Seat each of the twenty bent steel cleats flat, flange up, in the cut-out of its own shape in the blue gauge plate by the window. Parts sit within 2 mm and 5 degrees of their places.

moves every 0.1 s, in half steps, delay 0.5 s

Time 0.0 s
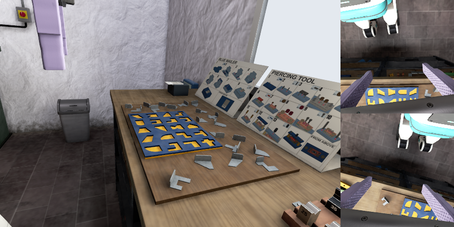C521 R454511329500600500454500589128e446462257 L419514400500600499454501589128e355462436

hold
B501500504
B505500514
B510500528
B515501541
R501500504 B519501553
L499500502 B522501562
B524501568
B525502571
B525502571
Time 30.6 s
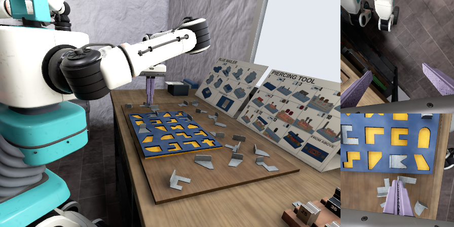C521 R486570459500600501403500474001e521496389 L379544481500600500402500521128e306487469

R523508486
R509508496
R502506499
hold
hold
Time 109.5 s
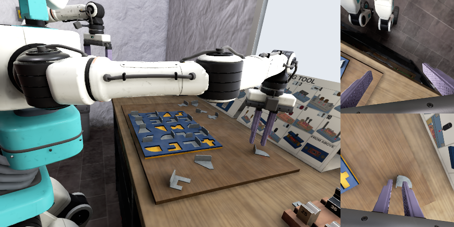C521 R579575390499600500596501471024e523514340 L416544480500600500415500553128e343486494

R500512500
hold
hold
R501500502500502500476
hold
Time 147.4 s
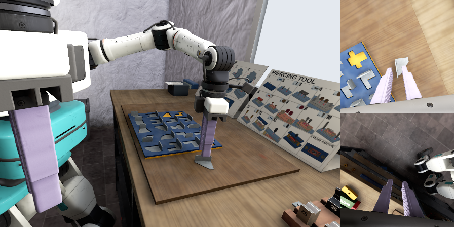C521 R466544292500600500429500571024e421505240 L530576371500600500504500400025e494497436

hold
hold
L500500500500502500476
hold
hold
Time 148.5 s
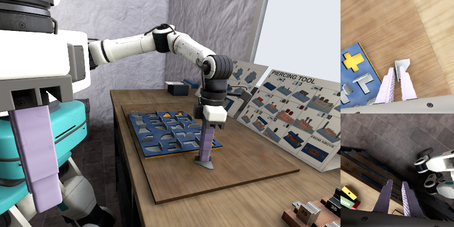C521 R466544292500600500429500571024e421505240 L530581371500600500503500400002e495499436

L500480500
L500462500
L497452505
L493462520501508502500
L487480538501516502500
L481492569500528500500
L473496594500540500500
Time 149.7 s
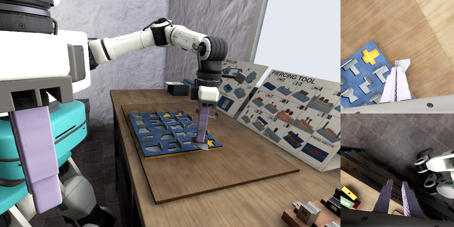C521 R466544292500600500429500571024e421505240 L526571386500600500482500402002e491494452

L463500619502550501500
L463500621502550501500
L465500621502550501500
L466502614502546501500
L469502603502542501500
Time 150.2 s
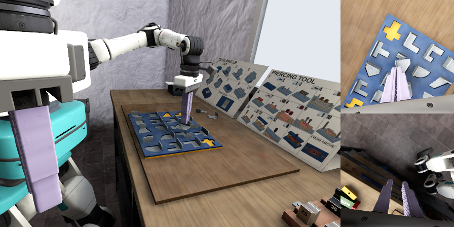C521 R466544292500600500429500571024e421505240 L516570418501600499439500421002e475498482

L477504578502532501500
L485508554502522501500
L493510529
L499510511502502501500
hold
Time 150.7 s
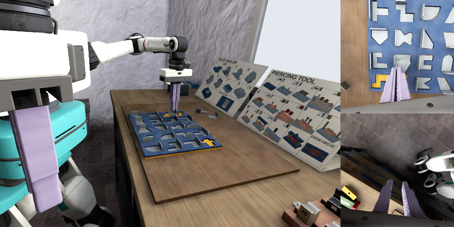C521 R466544292500600500429500571024e421505240 L506571450501600499410500456002e452511502

hold
hold
L500506500500502500500
L500514500
L500520500
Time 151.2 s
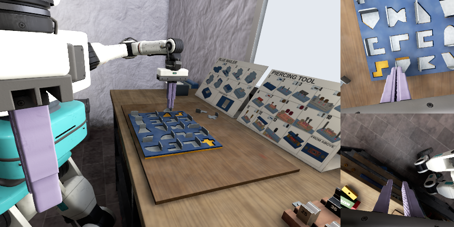C521 R466544292500600500429500571024e421505240 L504573457500600500406500465002e447515505

L499522498
L499518498
L500514500
L500510500
L500508500
hold
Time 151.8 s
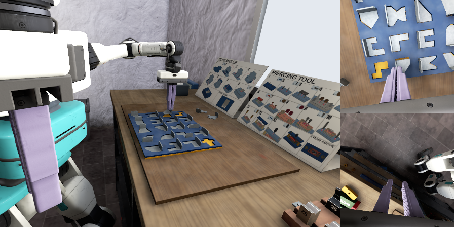C521 R466544292500600500429500571024e421505240 L504576457500600500406500466002e447515505

hold
L500502500500500500523
hold
hold
hold
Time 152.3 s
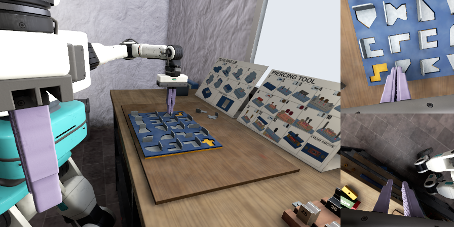C521 R466544292500600500429500571024e421505240 L504579457500600500406500466002e447516505

hold
hold
hold
hold
L500490500
L501480502
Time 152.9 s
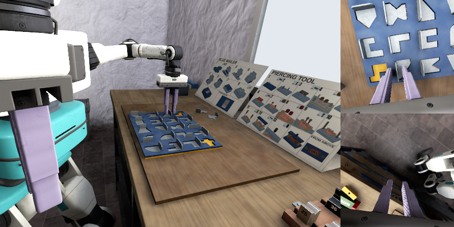C521 R466544292500600500429500571024e421505240 L504579457500600500406500466025e447516505

L505470503500496500500
L514466507500492500500
L538476519500478500500e516480492
L564492533500464500500
L586498544500452500500
L600500550500444500500
L602500552500442500500
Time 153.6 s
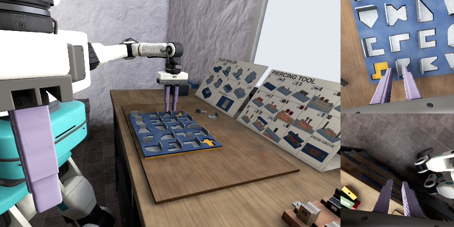C521 R466544292500600500429500571024e421505240 L505574457500600500407500464025e447515504

L595502547502446499500
L573506535501458498500e543486468
L547512523501472498500e529488476
L524514514501486498500e515496488
L510512506e504506499
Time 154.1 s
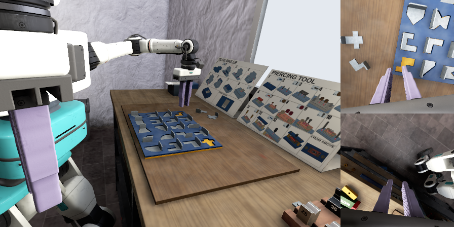C521 R466544292500600500429500571024e421505240 L527572468499600499429499429025e460508498

L502508501e499504502
hold
hold
hold
L500512500
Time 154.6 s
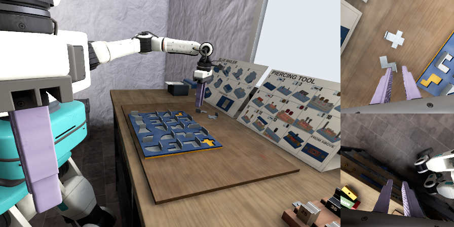C521 R466544292500600500429500571024e421505240 L541575475499600500452499412025e468506492

L500522500
L498526501
L500522500
L500512500
hold
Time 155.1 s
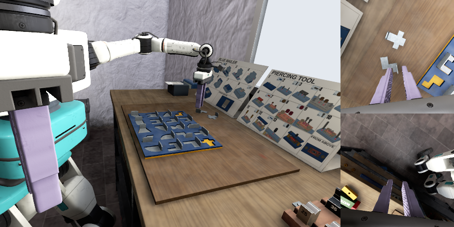C521 R466544292500600500429500571024e421505240 L541575476500600500452500412025e468507492

hold
L500500500500500500476
hold
hold
hold
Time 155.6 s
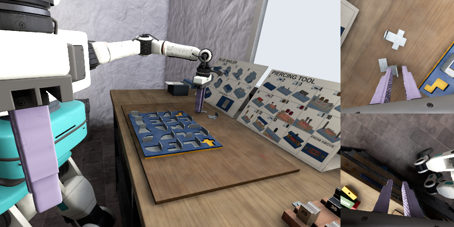C521 R466544292500600500429500571024e421505240 L541581476500600500452500412025e468508492

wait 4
L500492500
L500480500
L500462500
L498452499500504500500
L493460498500518500500
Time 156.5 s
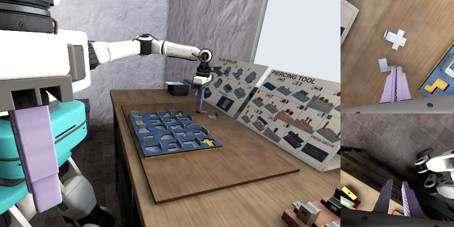C521 R466544292500600500429500571024e421505240 L541581476500600500452500412002e468508492

L486478495500536500500
L478492493500562500500
L470498489501584502500
L464500489501598502500
L462502487500606500500e470506520
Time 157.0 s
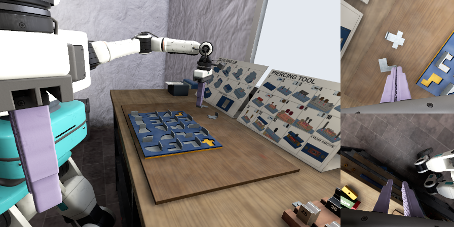C521 R466544292500600500429500571024e421505240 L540571475500600500447500415002e467506492

L462502487500608500500e472504518
L461500485501608502500e477506514
L462500487501606502500
L462500487501606502500
L463500487501602502500
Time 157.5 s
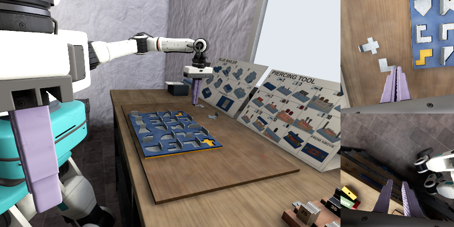C521 R466544292500600500429500571024e421505240 L532571472500600500402500480002e461508497

L466500488501594502500
L475504492500572500500
L484508496500546500500
L493510498501522502500
L498510499499508502500
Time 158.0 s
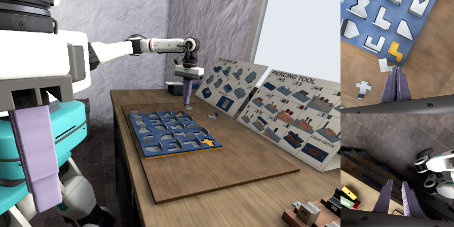C521 R466544292500600500429500571024e421505240 L521571469500600500432500573002e454511501

hold
L500502500
hold
hold
L500506500
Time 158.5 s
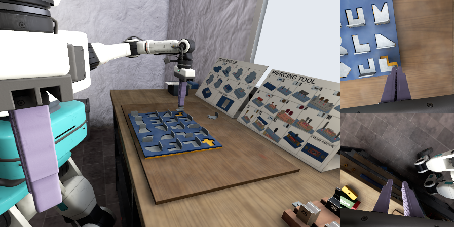C521 R466544292500600500429500571024e421505240 L517573467500600500466500594002e452513503

L498514501
L498520501
L500520500
L502518499499500498500
L500514500
L500510500
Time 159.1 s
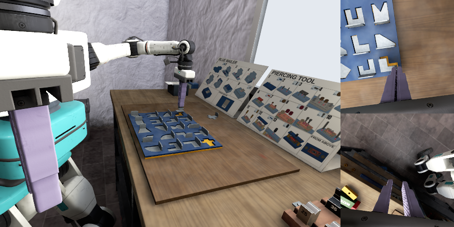C521 R466544292500600500429500571024e421505240 L517574467499600500466500594002e451513503

L500506500
L500504500
hold
hold
L500502500502500499523
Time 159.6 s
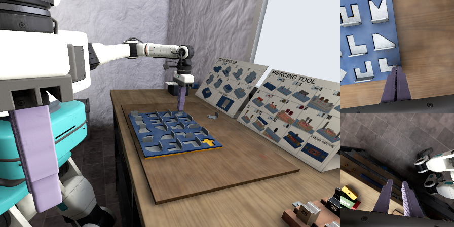C521 R466544292500600500429500571024e421505240 L517579467500600500466500594002e451514503

hold
hold
hold
hold
L500500500
hold
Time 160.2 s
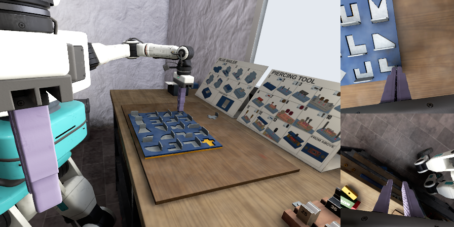C521 R466544292500600500429500571024e421505240 L517579467500600500466500594002e451514503

hold
L500490500
L500480500
L504470501500496500500e503486497
L513466501500488500500
L529478499500468500500
L545492499498448501500
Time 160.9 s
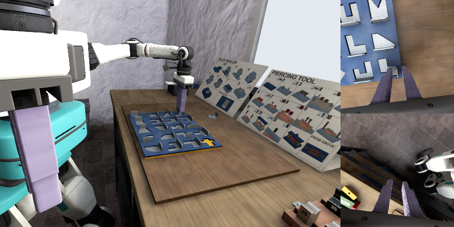C521 R466544292500600500429500571024e421505240 L517579467500600500466500594025e451514503

L564498500498430501500
L576500499500416500500
L582502499500412500500e561478455
L582500499499410498500e563476448
L581500500501410498500
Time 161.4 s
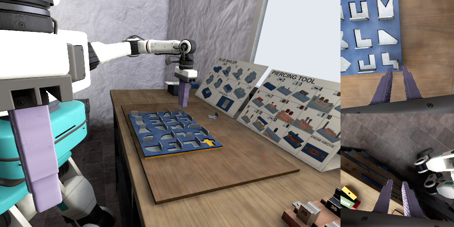C521 R466544292500600500429500571024e421505240 L522572467500600500449500586025e456510500

L581500500501410498500
L579500500499414498500
L572502500499422498500
L554506500501440498500
L535510501502462499500
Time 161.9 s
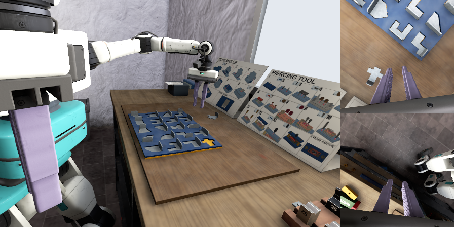C521 R466544292500600500429500571024e421505240 L543572467499600500403499522025e473505487

L517514502500480500500
L506514500
L502506501501500498500
hold
L500500500
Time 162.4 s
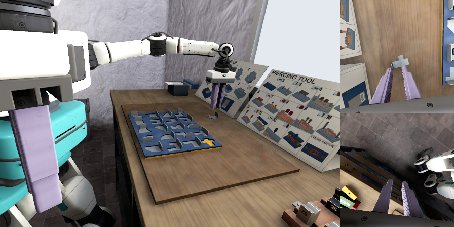C521 R467544292500600500429500571024e421505240 L561573467499600500411499454025e487507469

hold
L501502502
L501510502
L500522500
L500526500
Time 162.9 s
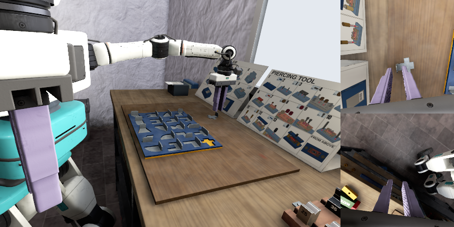C521 R466544292500600500429500571024e421505240 L563575467500600500414500449025e488508469

L501522502
L500512500
hold
hold
hold
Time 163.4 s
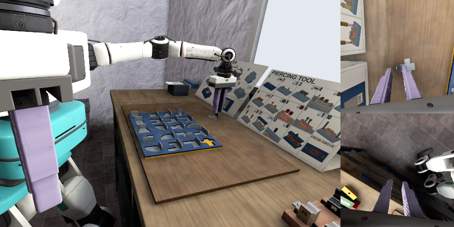C521 R466544292500600500429500571024e421505240 L563579467500600500414500449025e488509469

L500500500500500500476
hold
hold
hold
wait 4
L500492500
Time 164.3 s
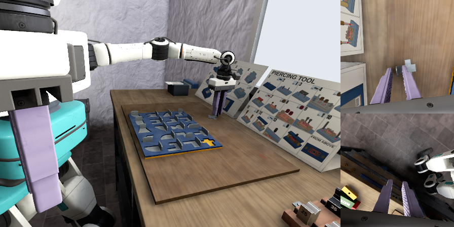C521 R466544292500600500429500571024e421505240 L563581467500600500414500449016e488510469

L500480500
L500462500
L499450496500504500500
L494462479500514500500
L489480457500526500500
L481492428500548500500
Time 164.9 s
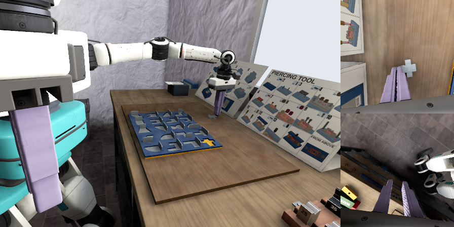C521 R466544292500600500429500571024e421505240 L563579467500600500414500449002e488509469

L475496403500566500500e493480504
L468500386501574502500
L466500379501580502500
L466500379498582501500
L466500377498580501500
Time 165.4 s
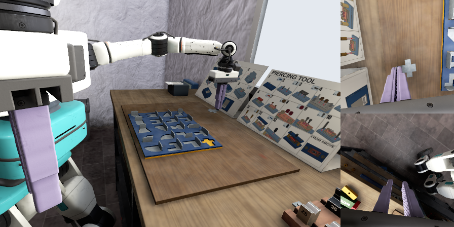C521 R466544292500600500429500571024e421505240 L560571458500600500405501470002e486505471

L464500377501580502500
L466500379501580502500
L468500384499578502500e519492445
L470502394498570501500
L477504419500552500500
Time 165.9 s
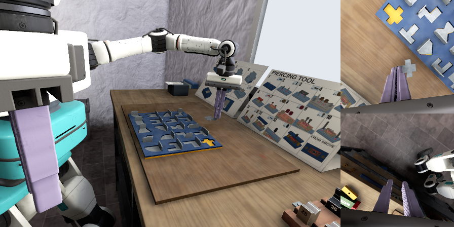C521 R466544292500600500429500571024e421505240 L551571425501600500410500544002e488501466

L484508448500534500500
L493510475498518501500
L498510492
L502506499
hold
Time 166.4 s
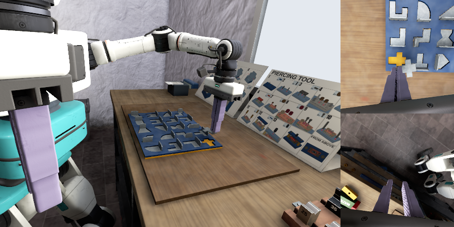C521 R466544292500600500429500571024e421505240 L543571395500600501458499591002e493500451

L500500500500500500500
hold
hold
L501506502
L501514502500502500500
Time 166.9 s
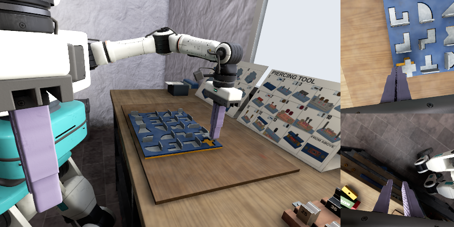C521 R466544292500600500429500571024e421505240 L542573392500600500465500594002e494502449

L500520500
L500520500
L500518500
L500516500
L500512500
L500506500
L500502500
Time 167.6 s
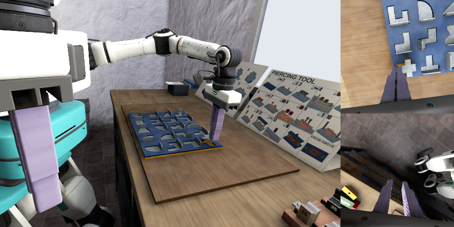C521 R466544292500600500429500571024e421505240 L542576392500600500466500594002e494503450

hold
hold
L500502500500500500523
hold
hold
